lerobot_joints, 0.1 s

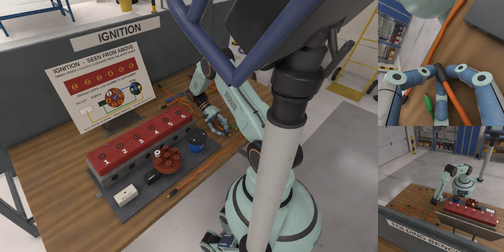R joints 29 57 85 -15 92 -13, 243 -244 861, -87 15 -46, 45 -8 -89, 15, tips 0 -16 146, 13 9 147, -11 8 146. Torso joints 275. Base. Camera -58 472 1621, 43 -58 -69, -80 -60 1
{"j1.pos": 29.3, "j2.pos": 56.9, "j3.pos": 85.0, "j4.pos": -15.0, "j5.pos": 91.6, "j6.pos": -13.1, "grip.pos": 10, "thumb_x.pos": 0.0, "thumb_y.pos": -16.2, "thumb_z.pos": 146.0, "index_x.pos": 13.3, "index_y.pos": 8.7, "index_z.pos": 147.2, "middle_x.pos": -11.3, "middle_y.pos": 7.9, "middle_z.pos": 146.4, "t1.pos": 275.3, "forward.pos": 0.0, "left.pos": 0.0, "turn_left.pos": 0.0}

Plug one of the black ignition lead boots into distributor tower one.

{"j1.pos": 29.4, "j2.pos": 55.3, "j3.pos": 85.6, "j4.pos": -15.1, "j5.pos": 92.4, "j6.pos": -13.4, "grip.pos": 0, "thumb_x.pos": 0.0, "thumb_y.pos": -6.2, "thumb_z.pos": 142.0, "index_x.pos": -0.7, "index_y.pos": -0.3, "index_z.pos": 139.2, "middle_x.pos": 0.7, "middle_y.pos": -0.1, "middle_z.pos": 139.4, "t1.pos": 275.4, "forward.pos": 0.0, "left.pos": 0.1, "turn_left.pos": 0.0}
